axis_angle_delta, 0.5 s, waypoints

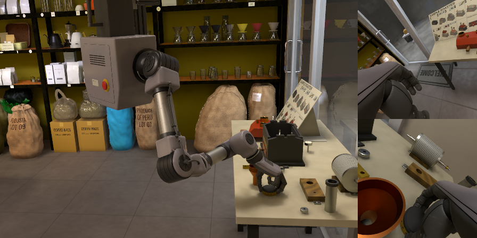R 349 -459 18, 0 0 -100, 69 -72 0, 45, tips 14 14 124, 23 75 125, 5 74 125, -11 40 61, -27 37 56. L 496 410 345, -1 -1 -100, -100 0 1, 40, tips 15 -19 124, 23 -74 125, 5 -75 126, -13 -75 122, -34 -75 109. Base. Camera -672 -1222 662, 59 76 -27, 78 -62 -5

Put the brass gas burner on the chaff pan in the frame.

right position: 0.1 0.0 2.3; rotation: 0.25 0.05 0.97 0.1; gripper: 3.1; thumb: 0.3 3.0 -0.7; index: -0.1 -1.7 -0.4; middle: 0.0 -1.6 -0.5; ring: 0.0 0.0 -0.3; little: 0.0 0.1 -0.3
left rotation: -0.30 -0.08 0.95 0.2; gripper: 4.0; thumb: 0.0 0.1 0.0; index: 0.0 0.0 0.0; middle: 0.0 -0.1 0.0; ring: 0.0 0.0 0.0; little: 0.0 0.0 0.0
base: 0.0 0.0 0.0
